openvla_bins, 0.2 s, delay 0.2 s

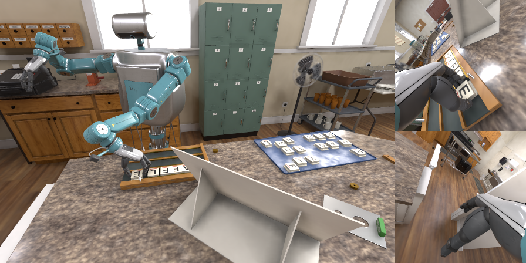R -766 -224 896, 0 88 48, -36 45 -82, 96, tips 15 -12 123, 21 106 124, 4 106 125. L -248 171 746, 2 87 49, -98 11 -16, 41, tips 16 -18 125, 22 -74 126, 4 -74 125. Base. Camera 542, -1 -88 -48

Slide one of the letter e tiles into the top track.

128 128 128 128 128 128 255 128 128 128 128 128 128 128 128 128 136 125 128 130 136 115 129 128 131 128 128 125 128 128 126 128 128 128 128
